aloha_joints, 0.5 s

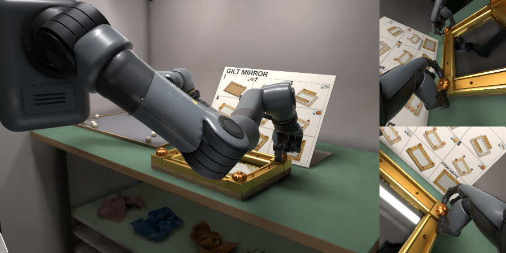R joints 34 42 -37 94 42 -61 21, 656 -171 44, 0 1 -100, 93 38 0, 15, tips 17 25 107, 26 69 108, 6 44 67, -13 40 59. L joints 39 51 -49 105 61 -54 3, 590 104 46, 1 0 -100, -64 77 0, 16, tips 15 -25 108, 26 -70 108, 6 -44 67, -13 -40 59. Torso joints 632. Base. Camera -113 -860 393, 53 81 -25, 84 -55 1
[0.685, 0.888, -0.860, 1.832, 1.057, -0.942, 0.045, 0.16, 0.015, -0.025, 0.108, 0.026, -0.070, 0.108, 0.006, -0.044, 0.067, -0.013, -0.040, 0.059, 0.594, 0.725, -0.654, 1.641, 0.726, -1.060, 0.362, 0.15, 0.017, 0.025, 0.107, 0.026, 0.069, 0.108, 0.006, 0.044, 0.067, -0.013, 0.040, 0.059, 0.632, 0.000, 0.000, 0.000]

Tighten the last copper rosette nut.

[0.954, 0.697, -0.864, 1.341, 1.750, -1.375, -1.232, 0.01, 0.020, -0.041, 0.101, 0.025, -0.053, 0.101, 0.006, -0.045, 0.063, -0.013, -0.042, 0.057, 0.608, 0.444, -0.668, 1.536, 0.088, -1.561, 1.324, 0.00, 0.019, 0.040, 0.102, 0.025, 0.053, 0.101, 0.006, 0.044, 0.063, -0.013, 0.042, 0.056, 0.632, 0.000, 0.000, 0.000]
